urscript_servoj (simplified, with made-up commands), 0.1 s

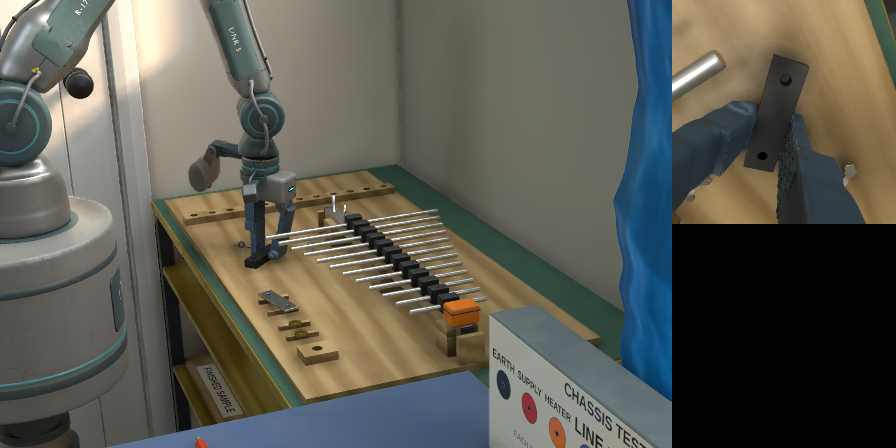R joints -7 35 130 10 18 -52, 416 64 24, -6 5 -100, -76 65 8, 22. Torso joints 147. Base. Camera 177 -1748 707, 19 92 -33, 97 -22 -5
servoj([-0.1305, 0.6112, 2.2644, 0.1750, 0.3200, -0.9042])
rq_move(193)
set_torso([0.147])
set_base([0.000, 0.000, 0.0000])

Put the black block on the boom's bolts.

servoj([-0.1327, 0.5899, 2.2663, 0.1542, 0.3404, -0.8809])
rq_move(222)
